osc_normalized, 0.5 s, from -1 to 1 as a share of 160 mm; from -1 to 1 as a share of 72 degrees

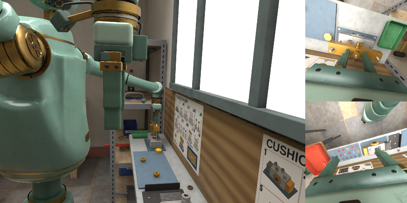R 277 -401 414, 0 0 -100, 0 100 0, 110. L 454 535 149, -4 0 -100, -5 100 0, 39. Base. Camera 299 -715 480, 11 98 -16, 99 -10 3

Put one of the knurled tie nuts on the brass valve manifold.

[0.000, 0.000, 0.000, 0.000, 0.000, 0.000, -1.00, -0.024, -0.070, 0.303, 0.002, -0.029, 0.014, 0.28, 0.000, 0.000, 0.000]
